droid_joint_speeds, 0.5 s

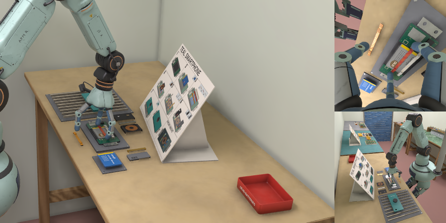R joints -16 23 118 1 41 16, 339 118 35, -20 0 -98, 98 0 -20, 105, tips 0 -60 147, 52 30 147, -53 31 147. Torso joints 240. Base. Camera -189 -1517 907, 40 82 -42, 91 -41 7

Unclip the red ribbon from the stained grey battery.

[0.00, 0.01, -0.01, 0.00, 0.01, 0.00, 0.35, 0.000, 0.005, 0.000, 0.001, 0.000, 0.000, 0.002, -0.003, 0.000, 0.000, 0.000, 0.000, 0.000]
